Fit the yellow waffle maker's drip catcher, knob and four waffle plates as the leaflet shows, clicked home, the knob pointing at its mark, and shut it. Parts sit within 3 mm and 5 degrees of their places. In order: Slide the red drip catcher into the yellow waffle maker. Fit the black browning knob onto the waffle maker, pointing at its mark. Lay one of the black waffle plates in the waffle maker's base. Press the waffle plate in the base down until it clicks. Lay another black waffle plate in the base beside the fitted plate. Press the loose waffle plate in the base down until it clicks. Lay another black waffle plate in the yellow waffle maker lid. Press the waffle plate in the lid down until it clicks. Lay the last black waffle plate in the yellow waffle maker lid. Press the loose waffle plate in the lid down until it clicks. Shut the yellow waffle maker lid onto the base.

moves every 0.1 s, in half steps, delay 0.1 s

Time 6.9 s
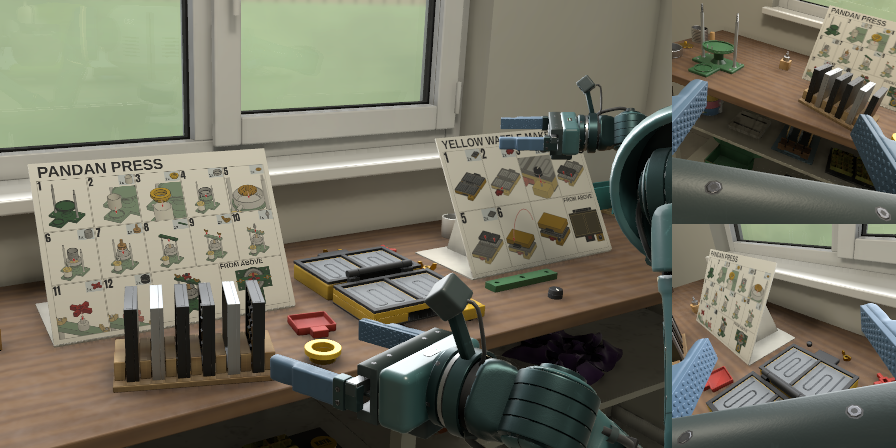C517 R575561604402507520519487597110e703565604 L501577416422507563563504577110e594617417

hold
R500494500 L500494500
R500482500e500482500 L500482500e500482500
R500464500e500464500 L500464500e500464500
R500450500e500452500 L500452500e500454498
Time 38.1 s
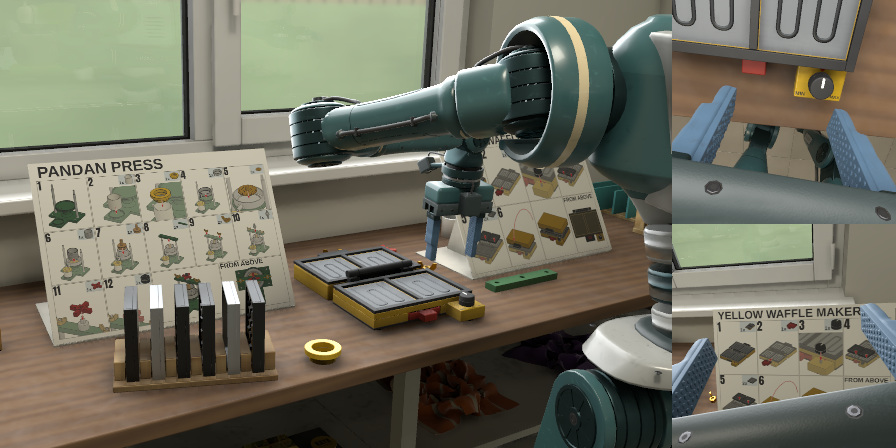C517 R643543629435507576575487565110e743547550 L551609579494600505589504545075e497550532

L404456460513470511500
L402462460513470509500
L402468458513470509500
L402472456513470507500
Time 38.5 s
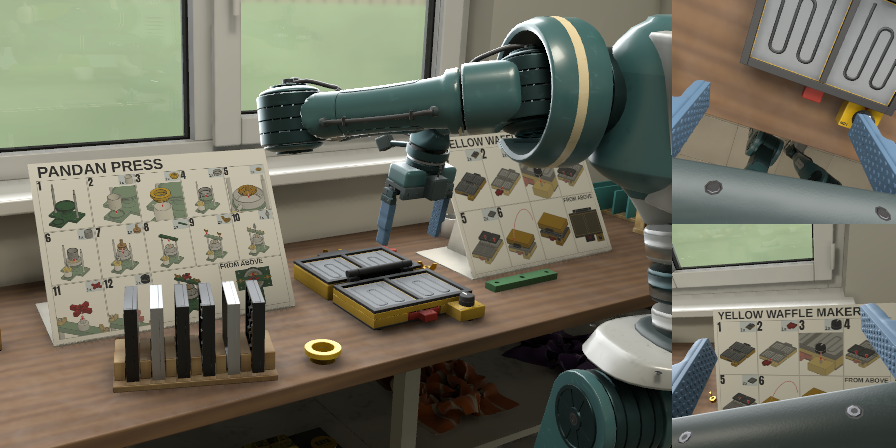C517 R643543629435507576575487565110e743547550 L531599571485598512576504565110e488542513

L400476454512470505500
L400480454510470503500
L400482454510470501500
L404486456508470497500
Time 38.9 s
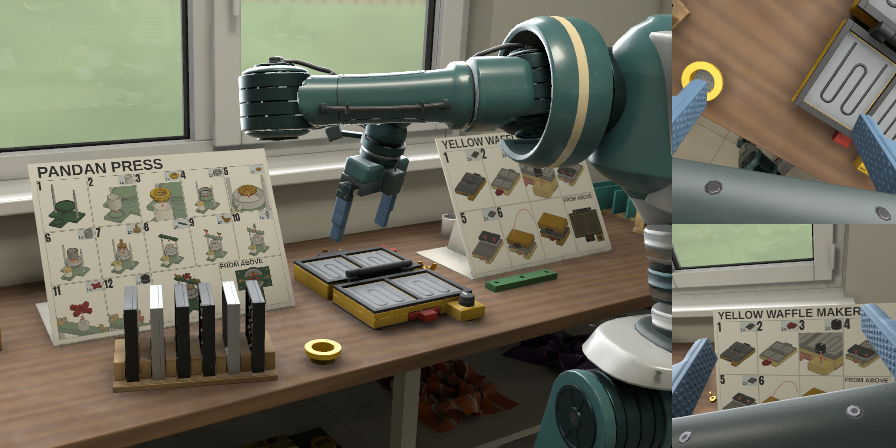C517 R643543629435507576575487565110e743547550 L510594561479596516560500580110e485534490

L400488454506470496500
L400490452505470492500
L401492450503470490500e522474432
L401494450501470488500e520486448
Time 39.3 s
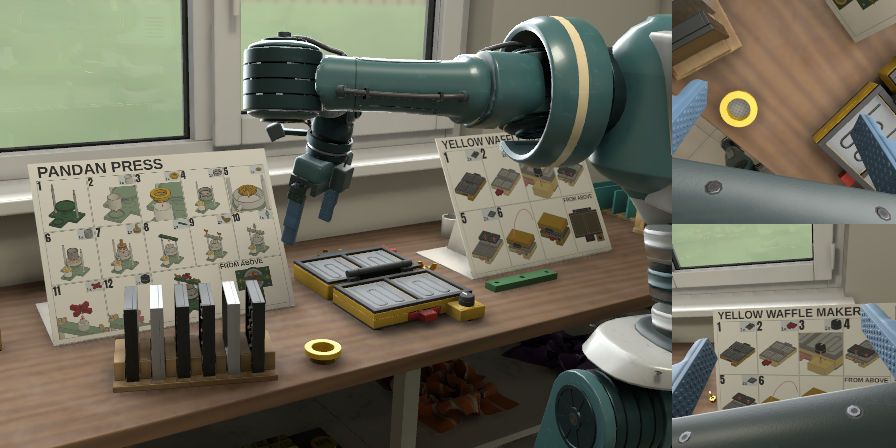C517 R643543629435507576575487565110e743547550 L489592551480597516541493591110e488525471

L402498452499470486500
L404500452499470486500
L406502452497470484500
L404504452496470482500
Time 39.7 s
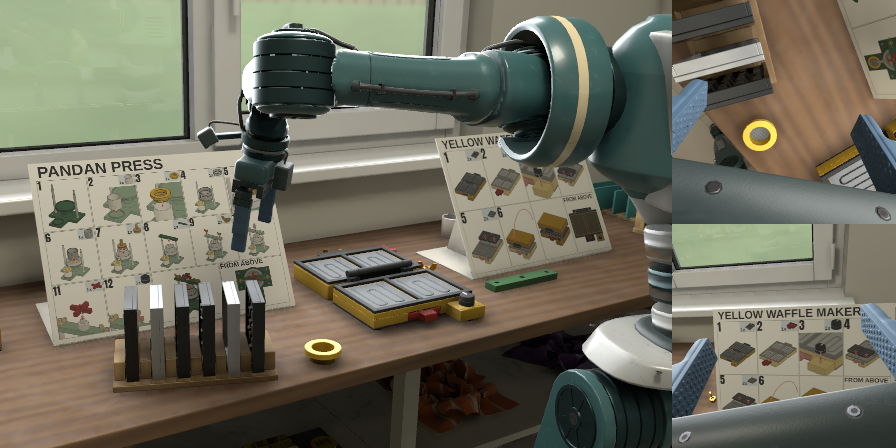C517 R643543629435507576575487565110e743547550 L469591541487598512520490598110e491522463

L403506450494470480500
L405510450494470480500
L406512452494470480500
L408518454492472481500
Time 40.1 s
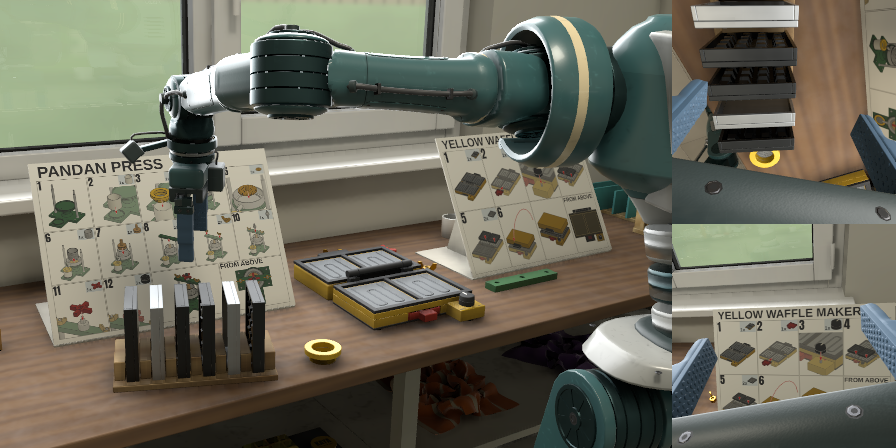C517 R643543629435507576575487565110e743547550 L449593530500600507496493600110e490523465

L412524455493474483500
L420530461495476484500
L439534469495484490500
L460536479496494494500
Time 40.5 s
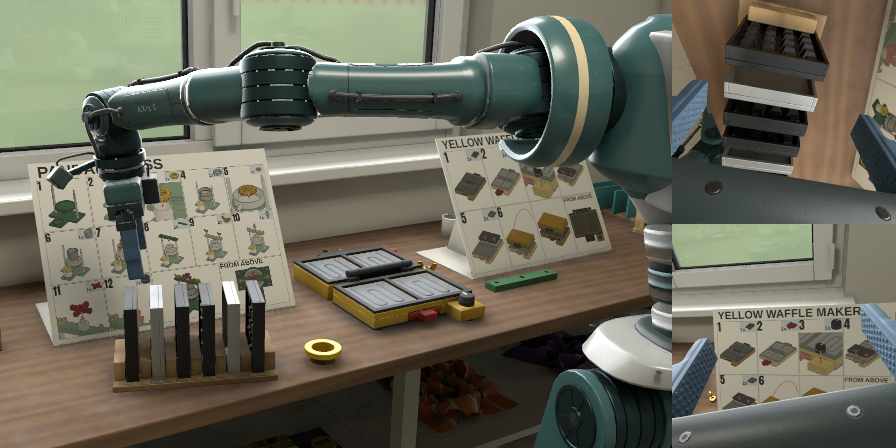C517 R643543629435507576575487565110e743547550 L431598521512599505478498597110e486528477

L479526490
hold
hold
hold
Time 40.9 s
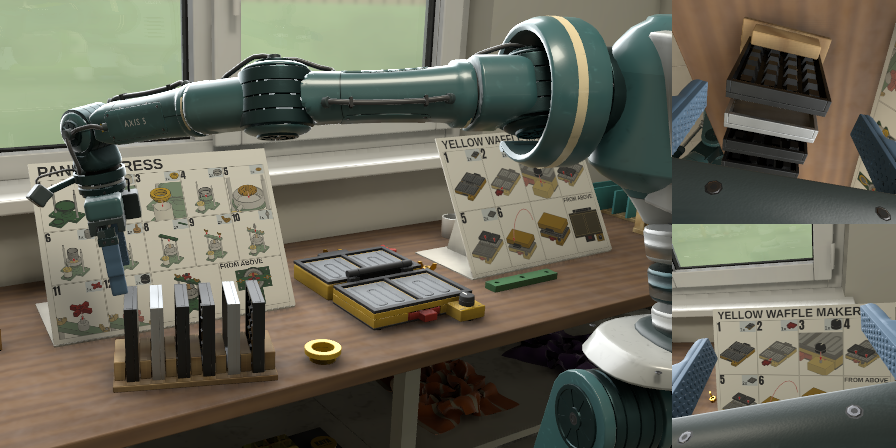C517 R643543629435507576575487565110e743547550 L427602520514599503477500597110e485532485

L502514498500500502494
L506528496
L508538495
L506536498
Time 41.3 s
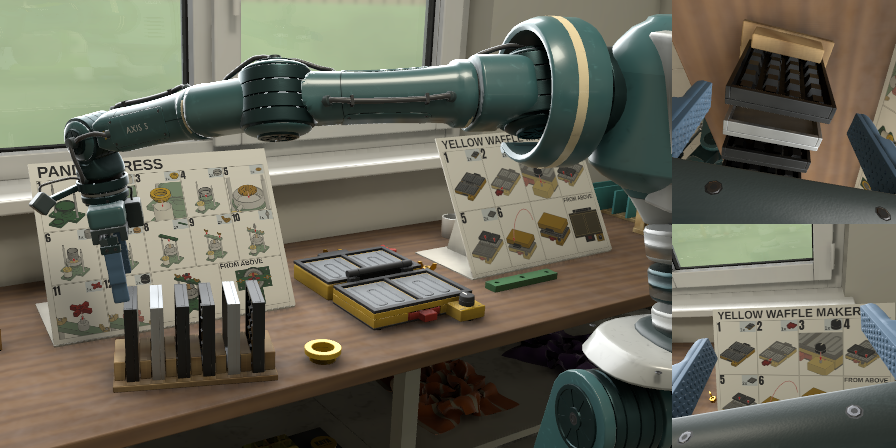C517 R643543629435507576575487565110e743547550 L428606519513599503477500597104e485532484

L504532500
L504522502
L502512502
hold
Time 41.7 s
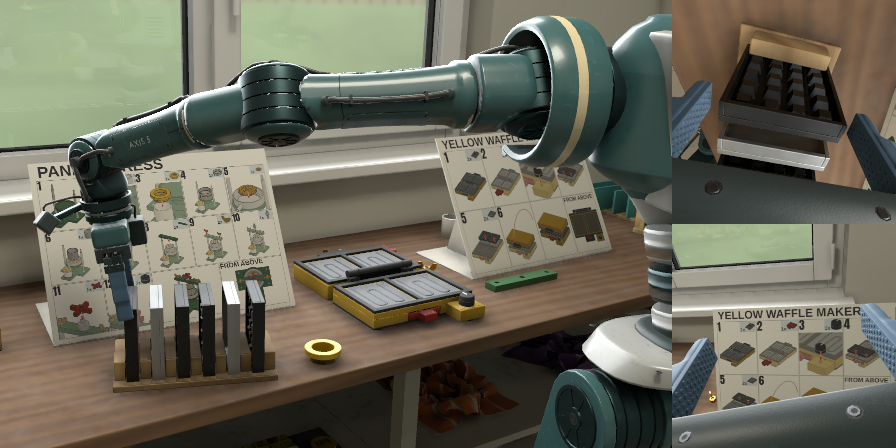C517 R643543629435507576575487565110e743547550 L429612519513599503477500597104e485534485

hold
L500498500500498500480
hold
hold
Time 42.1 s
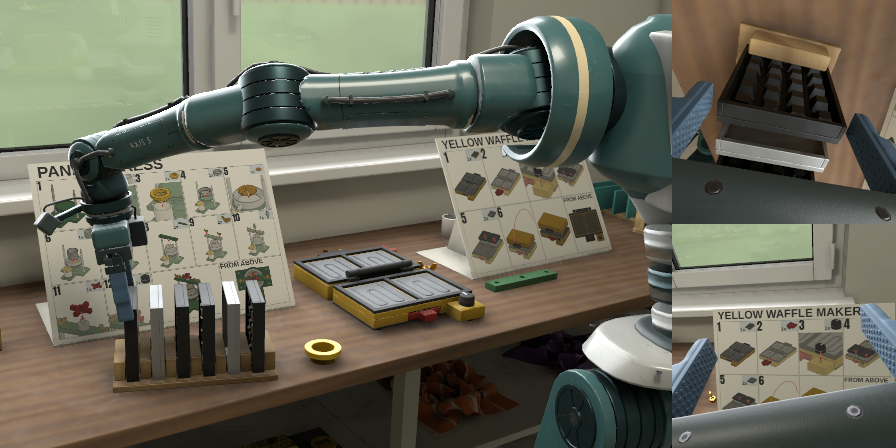C517 R643543629435507576575487565110e743547550 L429612519513599503476500597098e485534485

hold
hold
hold
L500476500
L500448500500502502490
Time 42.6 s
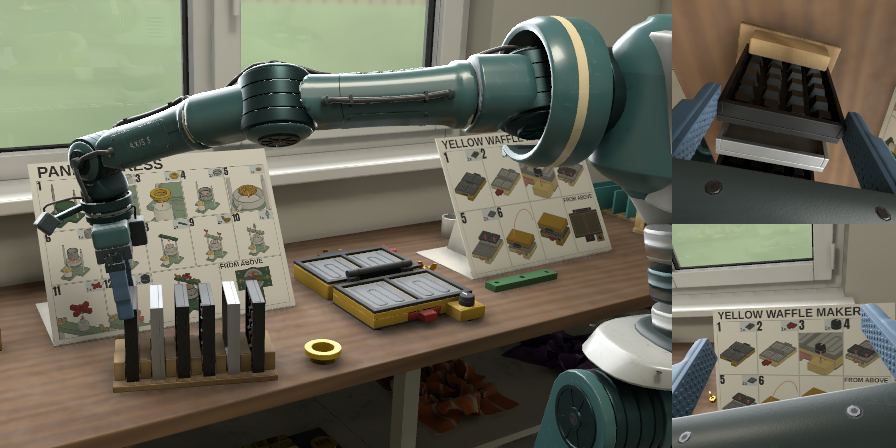C517 R643543629435507576575487565110e743547550 L429612519513599503476500597092e485534485

L500418500
L500398500
L498386500
L504392504
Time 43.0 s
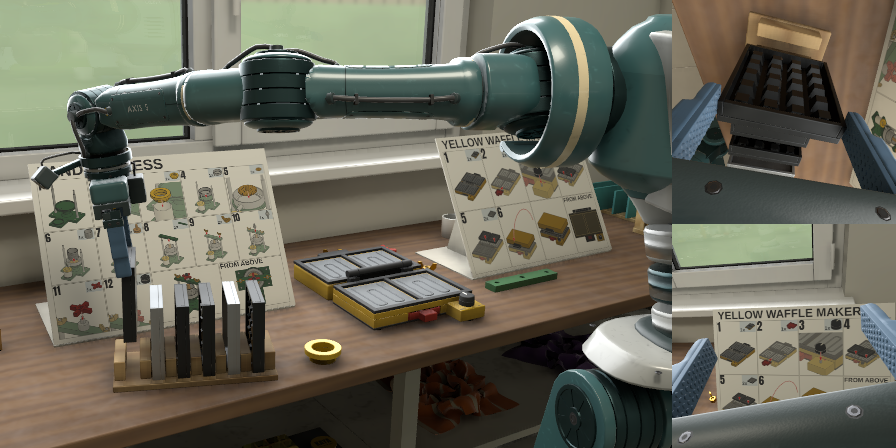C517 R643543629435507576575487565110e743547550 L429594519512599503477500597092e486529479

L528420520503506508500
L554454540504514518500e515484441
L564478547506520524500e519490440
L565488551506524528500
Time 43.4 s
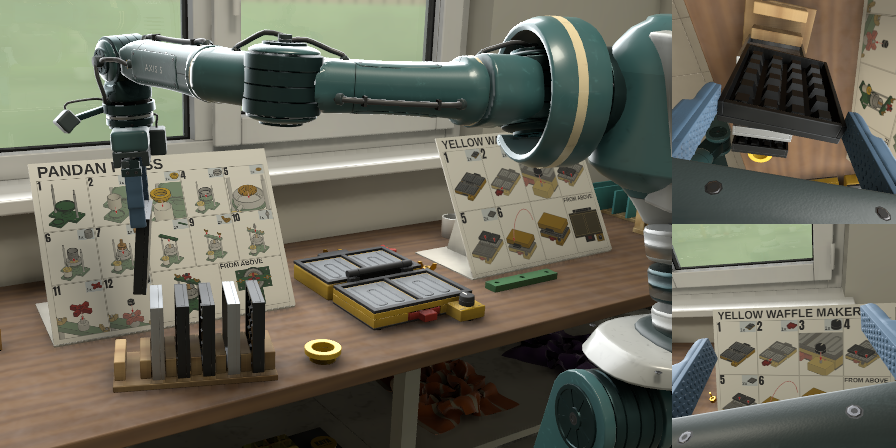C517 R643543629435507576575487565110e743547550 L436579524503600504483496599092e488526472

L564494549506526528500
L564496549506526528500
L566496549506526526500
L571496552506528526500
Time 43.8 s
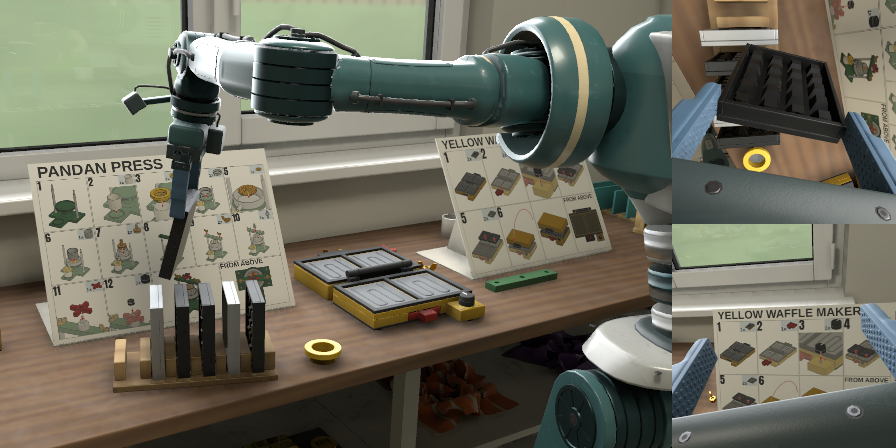C517 R643543629435507576575487565110e743547550 L449578534483598510503491600092e491524463

L577498558504530524500
L583500561500530520500
L590504565495532514500
L592506564493532511500
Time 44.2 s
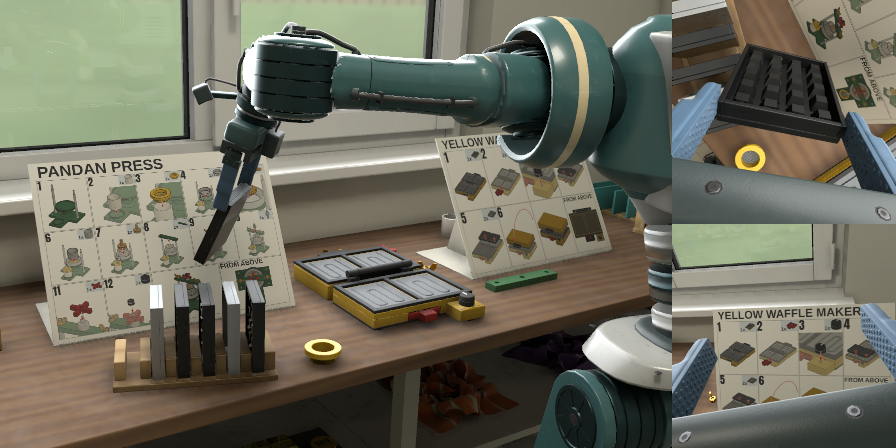C517 R643543629435507576575487565110e743547550 L466578547470594516525492596092e491523463

L594508562491532507500
L593510560490532503500
L596514562490532501500
L594516562492532501500
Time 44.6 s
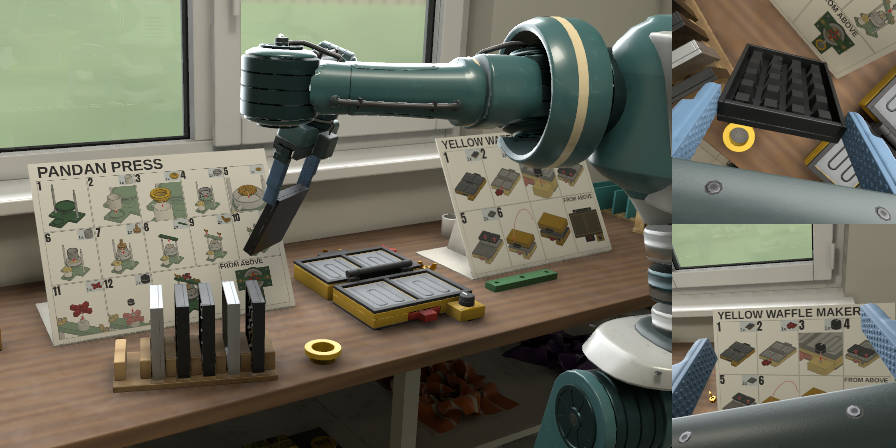C517 R643543629435507576575487565110e743547550 L485580560470594517548500588092e487527475

L594520562494534499500e487524585
L594524562498536496500
L590530563504534498500
L587538559508534497500
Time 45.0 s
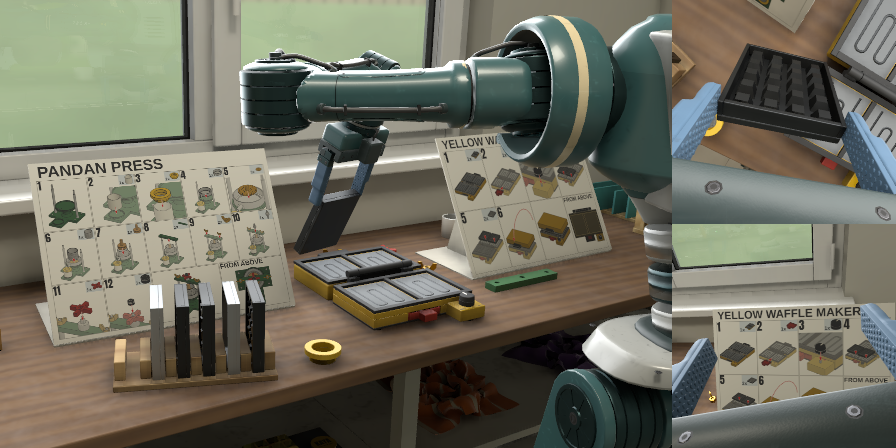C517 R643543629435507576575487565110e743547550 L505585573475595520568502573092e484532494

L581548555512536497500
L570556546514534495500
L547554530512522495500
L523546516508510497500
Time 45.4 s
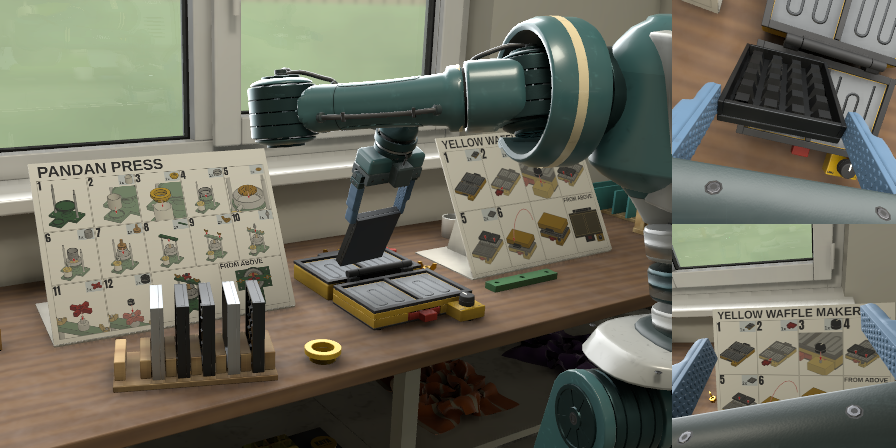C517 R643543629435507576575487565110e743547550 L521595584484593533583495555092e486539505

L508528505
hold
hold
L498498500
L498500500
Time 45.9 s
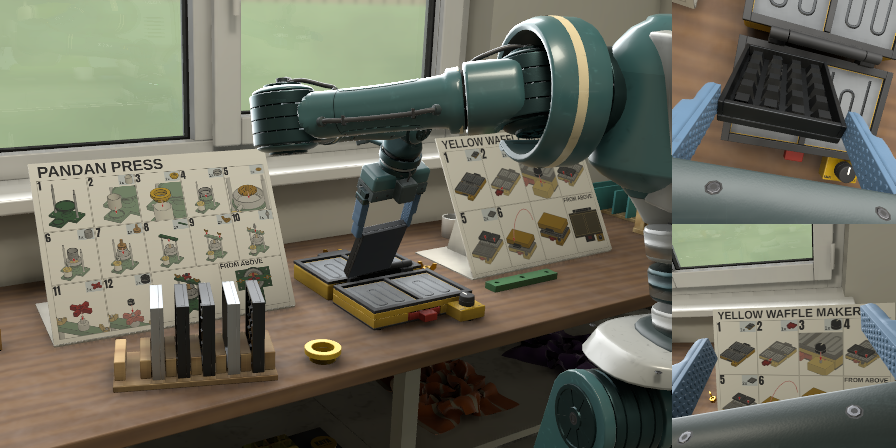C517 R643543629435507576575487565110e743547550 L523600585485592535585493553092e486541506

L498510502
L496522502502500498500
L496528502
L496526502
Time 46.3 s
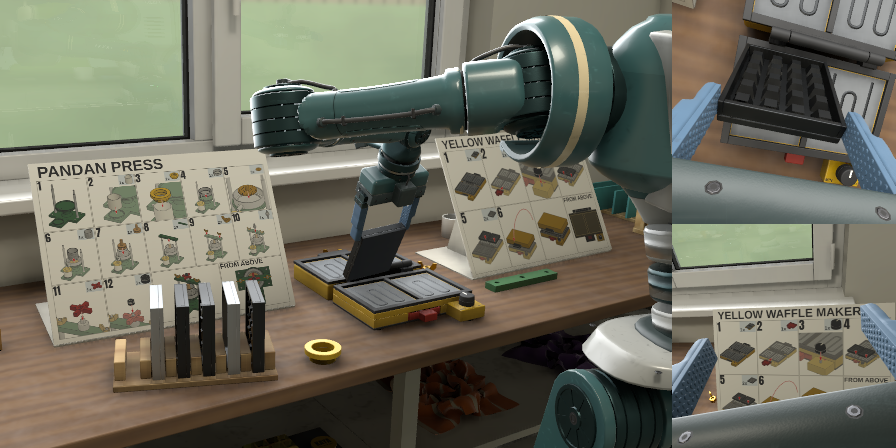C517 R643543629435507576575487565110e743547550 L522603586486592535585493553092e486542506

L496516500
L494508501
L500504504497498506500
L508506505493498513500
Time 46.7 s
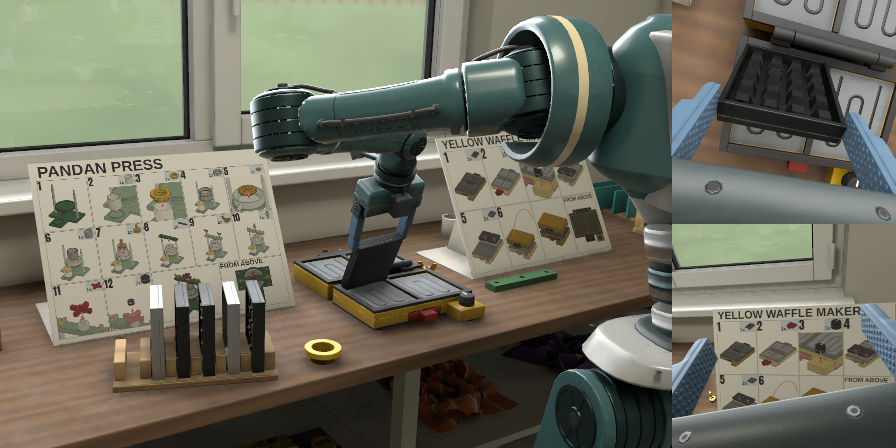C517 R643543629435507576575487565110e743547550 L521607586486592536585492553092e487543506

L512512497493500511500
L511518487
L514528475
L516536471
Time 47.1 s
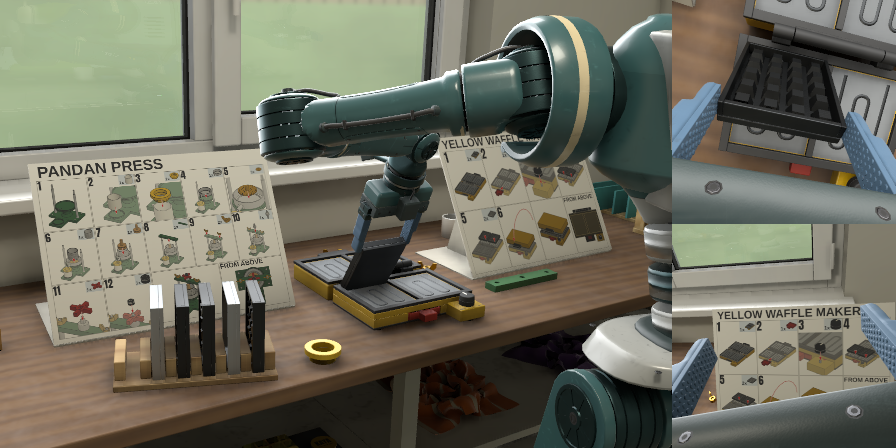C517 R643543629435507576575487565110e743547550 L524608586480592533585500553092e488545511

L514544473
L512548477
L510548479500498498490
L509548483500498498490
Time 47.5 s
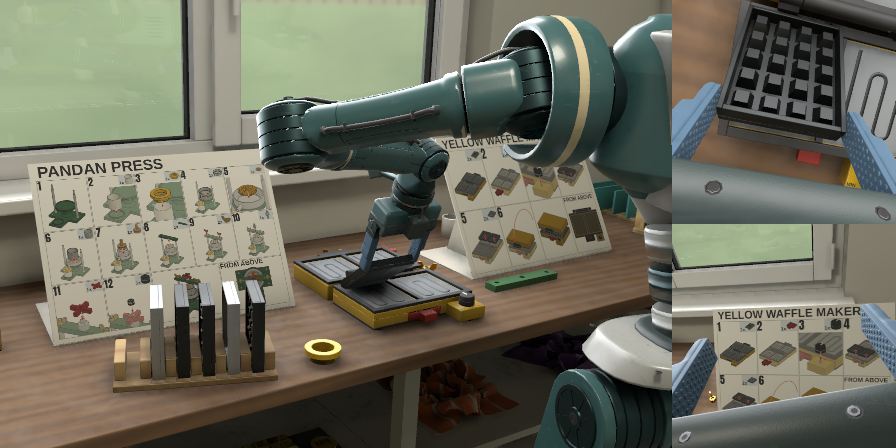C517 R643543629435507576575487565110e743547550 L527615581480592533585500553092e488548509

L505544490498500498490
L501540494498500498493e502506506
L500536496
L498530500
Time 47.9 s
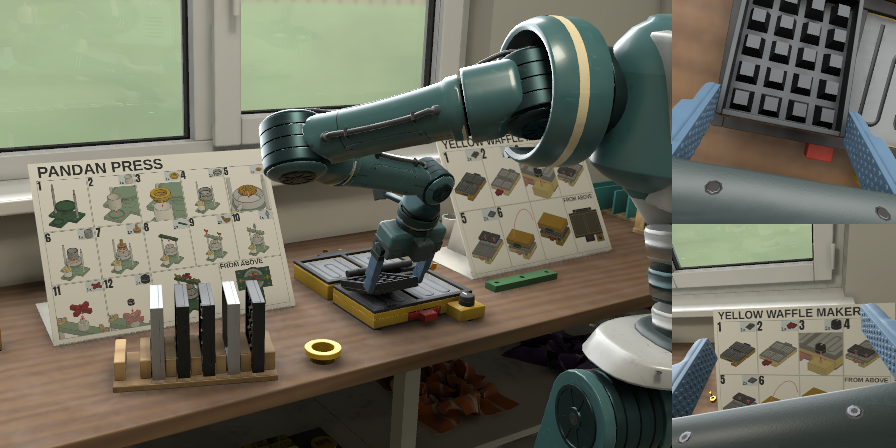C517 R643543629435507576575487565110e743547550 L529624577480592533585500553092e489551509

L498524500
L496522502500498498490
L496516502
hold
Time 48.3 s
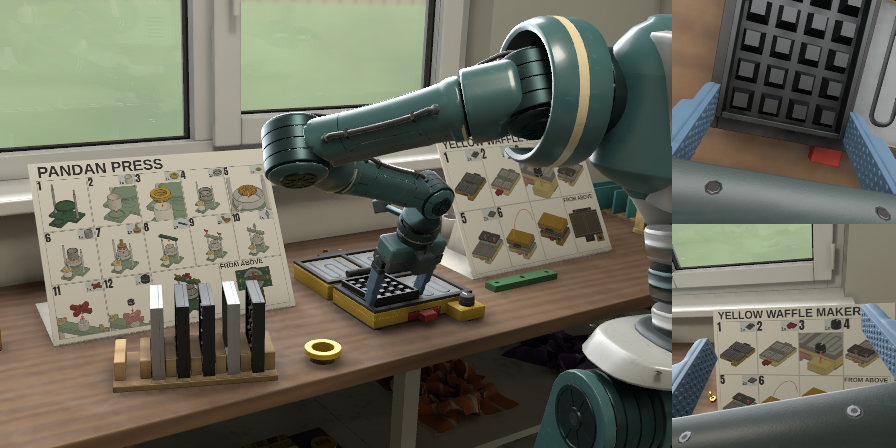C517 R643543629435507576575487565110e743547550 L529629577481593533585499553092e490552510

hold
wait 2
L500500500500500500500
hold
hold
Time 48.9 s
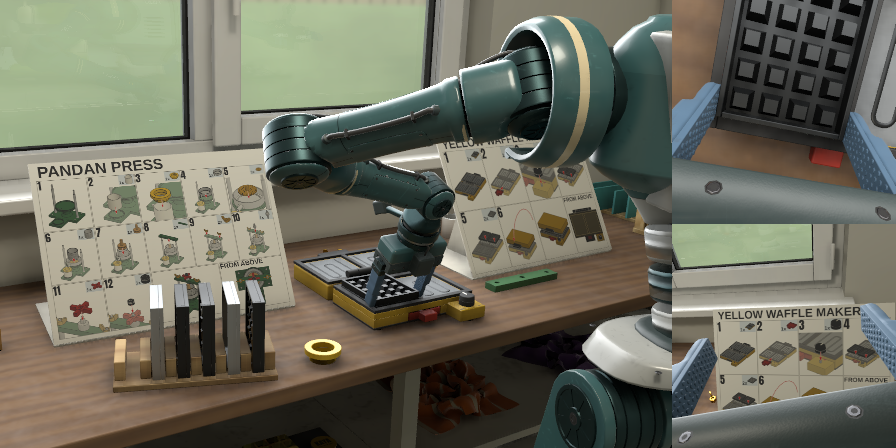C517 R643543629435507576575487565110e743547550 L530629577480592532585500553092e490553510

hold
L500498500
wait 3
L500500500500500500510
L500500500500500500504
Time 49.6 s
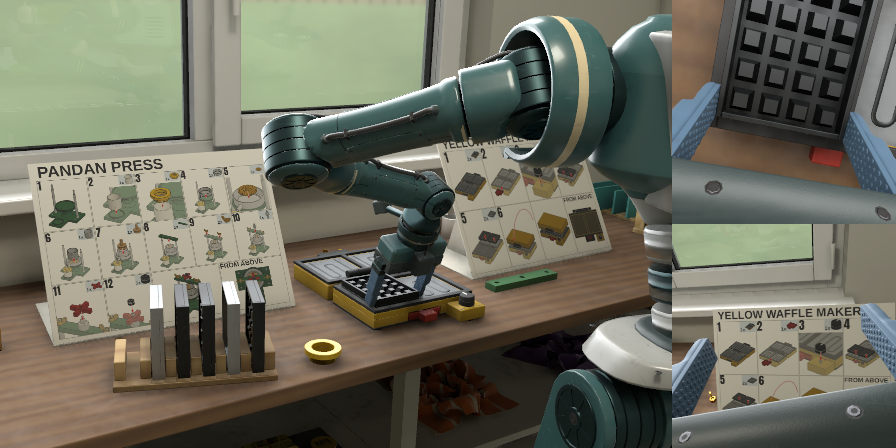C517 R643543629435507576575487565110e743547550 L530629577480593532585500553092e490552510

hold
hold
L500500500
L498496500
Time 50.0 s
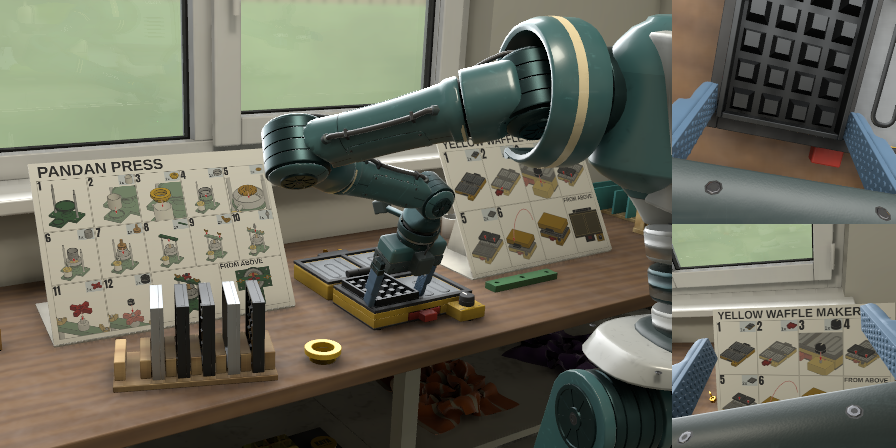C517 R643543629435507576575487565110e743547550 L529629577480593532585500553096e490552510

L494488501
L493476507
L489470517
L479476538
